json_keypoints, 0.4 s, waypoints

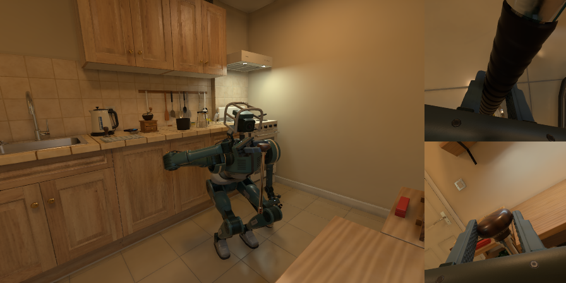R 499 -190 973, 94 28 17, 32 -89 -31, 49. L -56 407 192, 52 2 -85, 3 -100 0, 29. Base. Camera 1124 -661 1152, -91 37 -20, 38 93 -3
{"right": {"points": [386.1, -224.5, 952.5, 488.2, -159.7, 983.5, 510.5, -221.1, 962.3]}, "left": {"points": [-118.5, 404.8, 293.9, -54.8, 382.2, 191.8, -56.5, 431.1, 191.6]}, "base": [0.0, 0.0, 0.000]}

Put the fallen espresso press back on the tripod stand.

{"right": {"points": [386.1, -224.7, 952.6, 489.8, -164.3, 982.3, 508.9, -217.0, 964.2]}, "left": {"points": [-187.7, 404.3, 303.3, -106.0, 391.0, 215.0, -106.9, 421.6, 214.8]}}
